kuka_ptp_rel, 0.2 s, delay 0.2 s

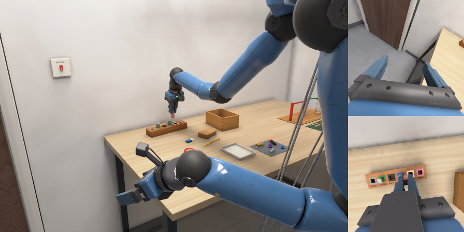R joints 41 38 65 -4 -85 1, 552 -651 119, 20 -26 -95, -68 -73 6, 14. L joints -1 -21 129 25 -56 159, 465 131 143, 76 -36 -54, -36 -93 12, 94. Torso joints 651. Base. Camera 224 672 530, 22 -92 -31, -97 -23 -2

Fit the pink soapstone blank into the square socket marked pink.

R: PTP_REL {A1 1.25, A2 -0.32, A3 -1.98, A4 0.40, A5 2.40, A6 -1.11}
R: GRIP(8.4)
L: PTP_REL {A1 0.14, A2 -0.03, A3 -0.01, A4 0.16, A5 -0.01, A6 -0.15}
